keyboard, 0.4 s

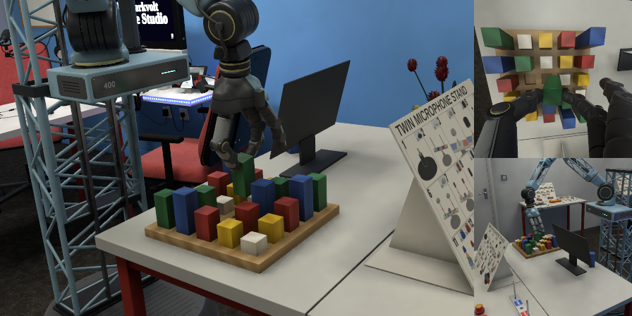R -14 345 1069, 0 99 14, 67 -11 74, 29, tips 0 -29 175, 30 95 176, 0 24 177, -30 95 177. Camera 1302, -2 31 95, 100 7 0

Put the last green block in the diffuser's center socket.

> a8 f33 s10 i1 q3 x15
